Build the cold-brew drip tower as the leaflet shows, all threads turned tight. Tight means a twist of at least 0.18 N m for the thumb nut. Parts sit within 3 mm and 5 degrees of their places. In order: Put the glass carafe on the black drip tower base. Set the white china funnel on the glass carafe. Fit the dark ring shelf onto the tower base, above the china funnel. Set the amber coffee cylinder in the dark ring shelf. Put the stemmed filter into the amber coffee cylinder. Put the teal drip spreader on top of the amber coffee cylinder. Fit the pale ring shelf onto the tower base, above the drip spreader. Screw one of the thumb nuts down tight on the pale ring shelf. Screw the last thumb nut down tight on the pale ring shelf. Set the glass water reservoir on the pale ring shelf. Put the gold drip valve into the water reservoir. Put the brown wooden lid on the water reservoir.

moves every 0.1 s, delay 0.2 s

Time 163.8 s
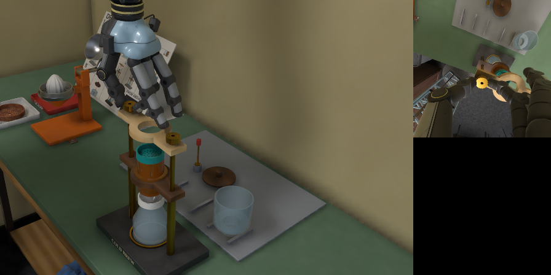C531 R468608466500600500581500441021t500477675i530596676m500521677r470603673e420433466

R500500500499556500500
R500500499499554500500
R500500500499553499500
R500501500499552499500
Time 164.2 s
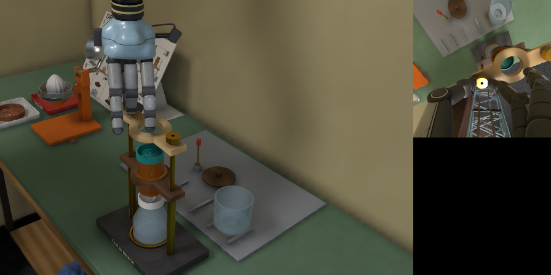C531 R468608466500600500512500401021t500477675i530596676m500521678r470603673e416436477

R500500500500551500500
R500500500500550500500
R500500500500548500500
R500500500499545500500
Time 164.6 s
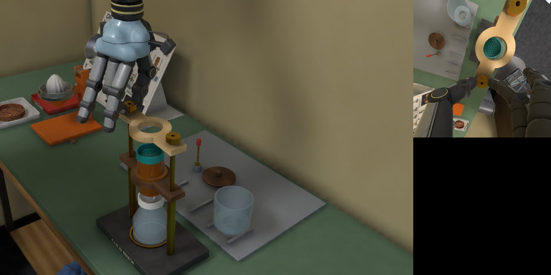C531 R468608466500600500441500420021t500477675i530596676m500521678r470603673e411440488

R501500500499537500500
R501500500500520500500
hold
hold
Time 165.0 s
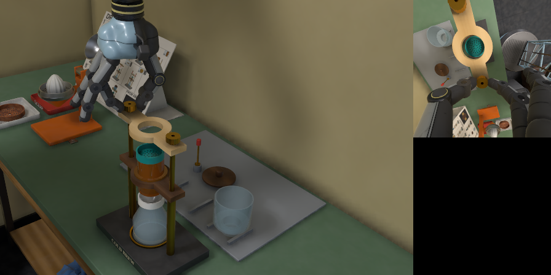C531 R468608466500600500406500466021t500477675i530596676m500521678r470603673e408444497

R500500500500502500500t500504499m500492498r500503498
R500500500500503500500t500501500m500499500r500501500
R500500500500500500500t500499500m500501500
R500500500500494500500
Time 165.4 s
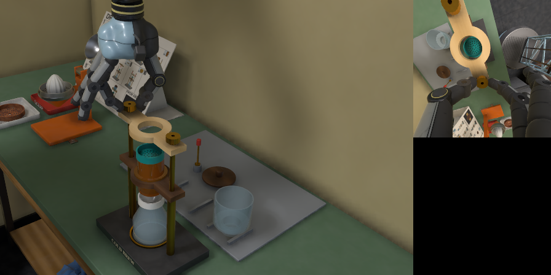C531 R467608466500600500405500470021t500477675i530596676m500521678r470603673e407445497

R500499500500478500500t500499500m500501500
R500499499500462500500t500499500
R500499499501453500500t500495500i500504498m500504500r500501500e509488479
R500499499501450500500t500492500i500514492m500506500r500511493
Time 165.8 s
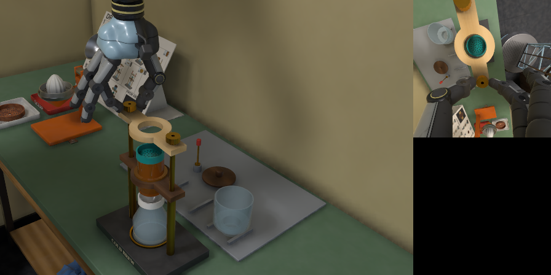C531 R468608467500600500413500451025t500475675i530596676m500524678r470604673e408444496

R499499500500449500500t500492500i500517491r500515489
R500500500500448500500t500496500i500516490
R500500500501447500500i500514490m500501500r500507494
R500500500501446500500i500512491r500505496
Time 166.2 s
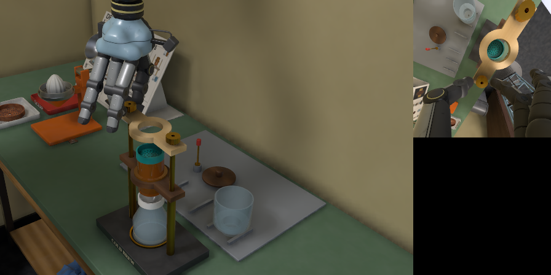C531 R468607466500600499468499405037t500468676i530609669m500529678r470612667e412439486

R500499500501445500500i500509493r500505496
R500499500500445500500i500506496r500505496
R500499500500445500500r500505496
R499500500501445501500r500505496
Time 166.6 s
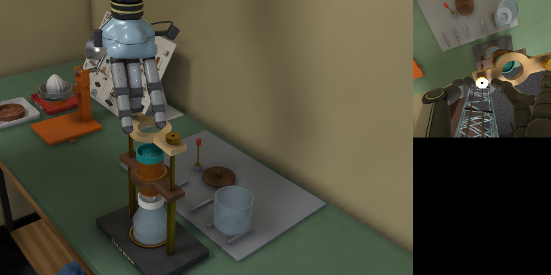C531 R468607466500600500545500411039t500468676i530623659m500530678r470616664e417435475

R500500499501445501500
R501499499501445500500i500501499r500505495
R500499500501445500500r500504496
R499500500500445500500r500504496
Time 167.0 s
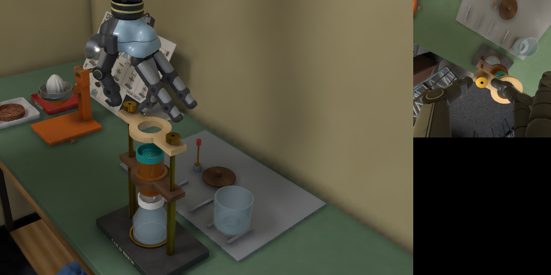C531 R468607466500600500596500471039t500468676i530623658m500530678r470621660e421432465

R500500499500445500500
R500500500501445501500
R500499500501445501500
R500499499501445500500
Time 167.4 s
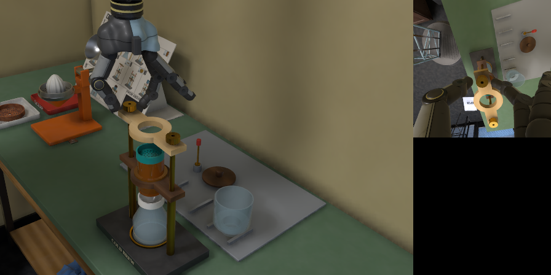C531 R468607466500600500587500550039t500468676i530623658m500530678r470621660e424431455

R500500500500445500500r500505496
R500500500500445500500
R500500500501445500500e508502480
R500500499501446500500r500501499
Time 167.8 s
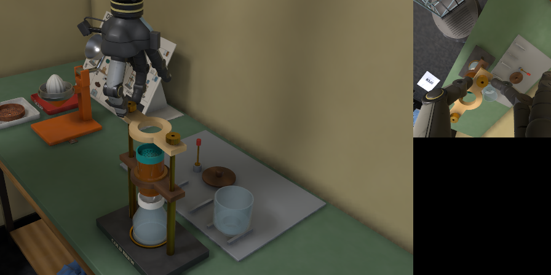C531 R468607466500600500524500597039t500468676i530623658m500530678r470623659e428431446

R500500499500446500500
R500500500500445500500
R500500500500445501500
R500500500501445501500
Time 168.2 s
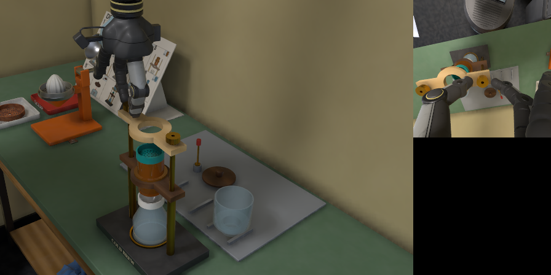C531 R468607466500600500446500584039t500468676i530623658m500530678r470625656e431432438

R501501500501450500500
R500501500501461500500
R500501500500474500500
R500500500500488500500
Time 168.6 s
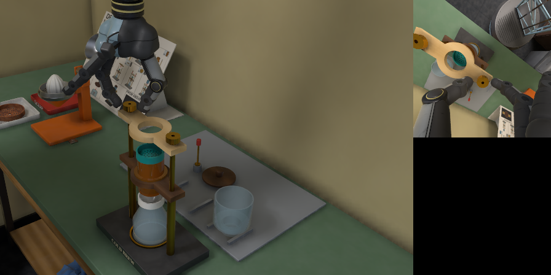C531 R468607466500600500403500524039t500468676i530623658m500530678r470625657e435434427

hold
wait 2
Rt500503500m500496500
Rt500506500m500494500
R499500499t500509500
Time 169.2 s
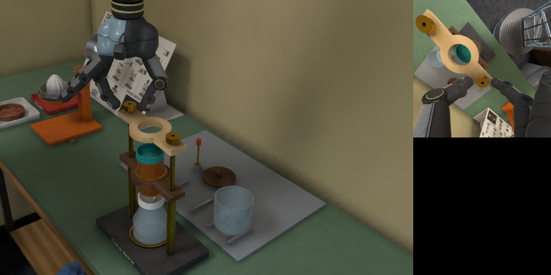C531 R468608466500600500400500508039t500468676i530623658m500530678r470625657e437435424

Rt500504500m500494500
Rt500504500m500495500
Rt500501500i500501499m500497499r500499501
Rt500504499i500499501m500493497r500496503
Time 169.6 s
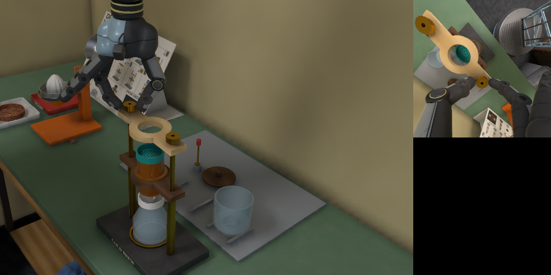C531 R467608466500600500400500508026t500474676i530623658m500524678r470625657e437435424

Rt500505498i500494505m500491496r500493506
R500500500500510500500i500491507r500493506
R500500500500532500500t500506498i500491507m500491497r500492506
R500499500500550500500t500507498i500492506m500490497r500492506
R500499501499556500500i500492505m500488496r500492506
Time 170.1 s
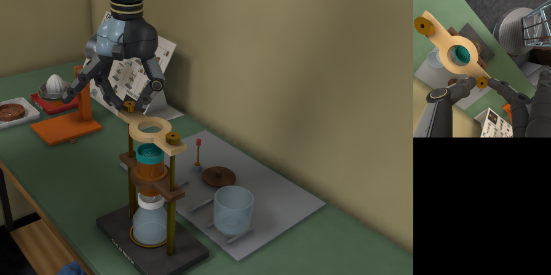C531 R467608466500600500401500513023t500475675i530618663m500522678r470620661e437435424

R500500500499557500500t500508498i500492505m500487496r500492505
R501500500500557500500i500493505r500492505
R501499500500556500500i500492505r500492505
R501500500499556500500i500495503r500492505
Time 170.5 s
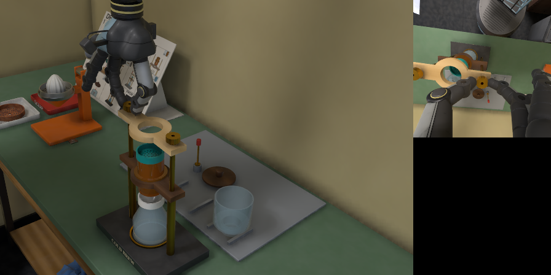C531 R467608466500600500438500578022t500476675i530608670m500522678r470610668e433433434

R501500500499556500500i500500499r500493504
R500500500499556500500i500500499r500496502
R501500499499556500500i500498501r500498501
R501500499499557500500i500494503r500498501e489500526
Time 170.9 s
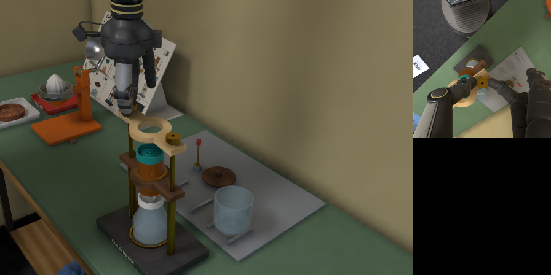C531 R467608466500600500515500599022t500476675i530602674m500522678r470601674e429432443

R500500499499557500500
R500500499499556500500
R500500499499556500500i500497501
R500500499499556500500
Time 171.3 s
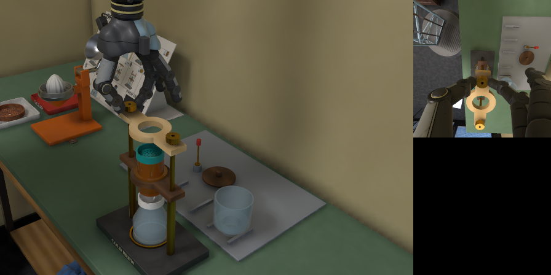C531 R467608467500600500583500556022t500476676i530598675m500522678r470598675e425432453

R500500498499556500500
R500500498499556500500
R500500498499556500500
R499500499499556500500
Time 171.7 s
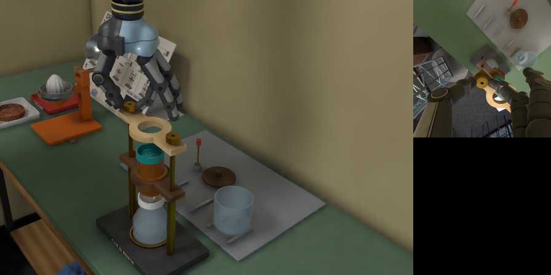C531 R468608467500600500597500477022t500476676i530595676m500521678r470598675e422432462

R499500499499557500500
R499501499499557500500e488507529
R499501499499556500500
R499500499499554499500
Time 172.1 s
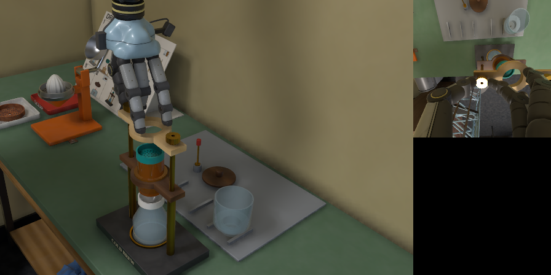C531 R468608466500600500549500413022t500476676i530595676m500521678r470598675e418434473

R499500499499553499500
R499500500500552500500
R500500500500551500500e489513528
R500500500500550500500
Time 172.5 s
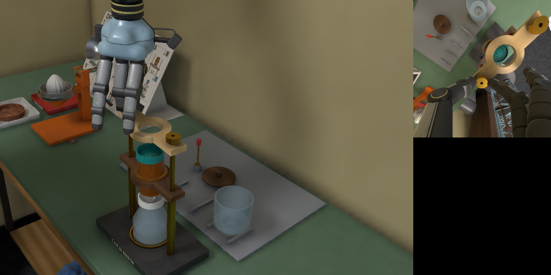C531 R468608466500600500471500404022t500475676i530595676m500521678r470598675e413438484

R499500500499549500500
R500501500499548500500
R500501500499548500500
R500500500500544500500
